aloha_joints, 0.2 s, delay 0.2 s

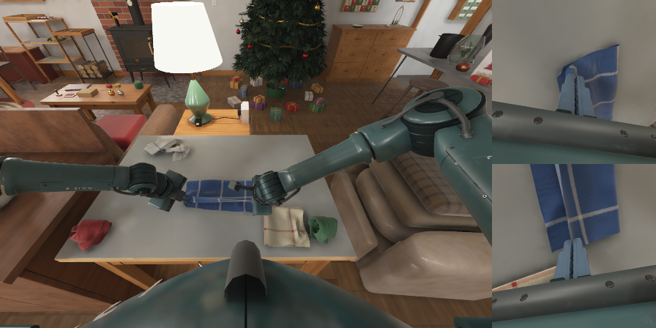R joints 93 16 -128 105 -132 50 20, 457 -32 799, 43 14 -89, 90 1 43, 2. L joints 88 52 -121 109 -125 42 139, 469 213 798, 37 -17 -91, 82 -40 40, 2. Torso joints 390. Base. Head 0 45. Camera 111 0 1320, 71 0 -71, 0 -100 0
[1.528, 0.910, -2.119, 1.906, -2.181, 0.726, 2.426, 0.02, 1.618, 0.281, -2.237, 1.836, -2.307, 0.876, 0.350, 0.02, 0.390, 0.000, 0.000, 0.000, -0.001, 0.786]

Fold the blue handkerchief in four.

[1.487, 0.910, -2.115, 1.907, -2.237, 0.719, 2.460, 0.03, 1.581, 0.278, -2.243, 1.832, -2.355, 0.885, 0.378, 0.03, 0.390, 0.000, 0.000, 0.000, -0.001, 0.787]
